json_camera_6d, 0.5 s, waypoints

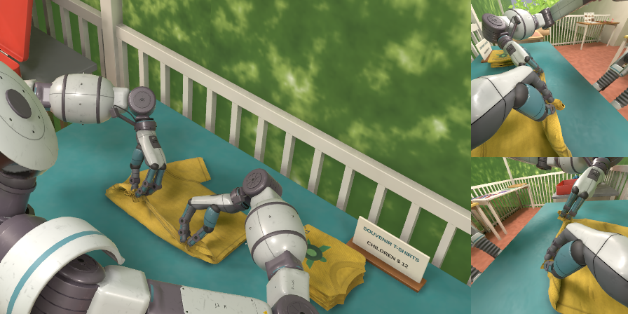R -125 224 1776, -44 89 15, -77 -46 45, 0, tips 23 50 152, 30 70 154, 6 69 153. L -280 92 1858, -38 89 26, -75 -46 48, 0, tips 23 -49 152, 29 -71 155, 6 -66 153. Base. Camera 1414, 6 -75 -66
{"right": {"position": [-0.125, 0.224, 1.776], "rotation": [-0.462, -0.084, -0.883, -0.770, -0.456, 0.446], "gripper": 0.000, "thumb": [0.023, 0.050, 0.152], "index": [0.030, 0.070, 0.154], "middle": [0.006, 0.069, 0.153]}, "left": {"position": [-0.280, 0.092, 1.858], "rotation": [-0.543, 0.011, -0.840, -0.748, -0.462, 0.477], "gripper": 0.000, "thumb": [0.023, -0.049, 0.152], "index": [0.029, -0.071, 0.155], "middle": [0.006, -0.066, 0.153]}, "base": [0.000, 0.000, 0.000]}

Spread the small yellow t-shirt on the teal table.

{"right": {"position": [-0.114, 0.222, 1.794], "rotation": [-0.399, -0.250, -0.882, -0.760, -0.449, 0.470], "gripper": 0.000, "thumb": [0.024, 0.070, 0.144], "index": [0.029, 0.056, 0.148], "middle": [0.007, 0.064, 0.150]}, "left": {"position": [-0.257, 0.088, 1.893], "rotation": [-0.574, -0.170, -0.801, -0.681, -0.444, 0.582], "gripper": 0.000, "thumb": [0.024, -0.071, 0.143], "index": [0.029, -0.053, 0.148], "middle": [0.006, -0.062, 0.150]}, "base": [0.000, 0.000, 0.000]}
